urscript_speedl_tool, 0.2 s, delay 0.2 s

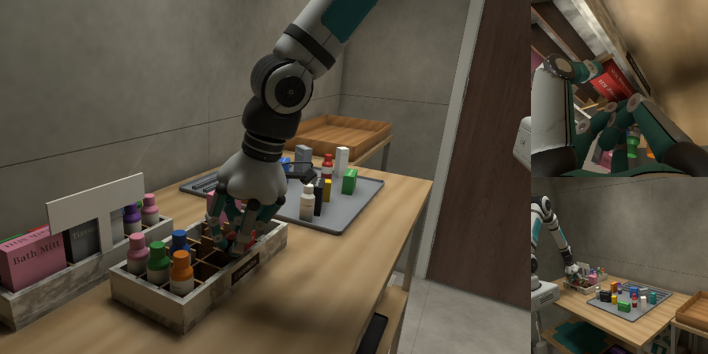R -34 285 527, -22 97 8, -46 -3 -89, 43, tips 0 -46 146, -20 7 93, 11 19 149, -11 18 149, 14 5 120. Base. Camera 354, 1 32 95, 100 -5 0

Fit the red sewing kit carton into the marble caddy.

speedl(in_tool([0.000, 0.000, 0.000, 0.00, 0.00, 0.00]), a=5)
rq_move(210)
set_thumb([0.000, 0.016, 0.003])
set_index([0.000, 0.000, 0.000])
set_middle([0.000, 0.000, 0.000])
set_ring([0.000, 0.000, 0.000])
set_little([0.000, 0.000, 0.000])
set_base([0.000, 0.000, 0.00])
